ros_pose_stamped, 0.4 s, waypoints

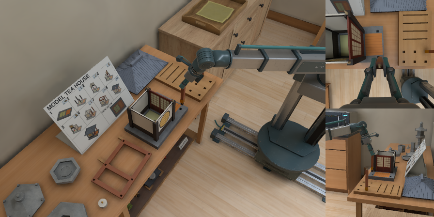R 545 -613 215, 0 -41 -91, -100 -1 0, 15. Base. Camera 1373 -176 1182, -52 -35 -78, -56 83 0
pose: {position: {x: 0.5452, y: -0.6132, z: 0.2146}, orientation: {x: 0.695, y: -0.688, z: 0.147, w: 0.148}}
gripper: {position: 0.0148}
base: {forward: 0.0000, left: 0.0000, turn_left: 0.000}

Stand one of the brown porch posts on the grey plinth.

pose: {position: {x: 0.5550, y: -0.6141, z: 0.2139}, orientation: {x: 0.695, y: -0.688, z: 0.148, w: 0.147}}
gripper: {position: 0.0000}
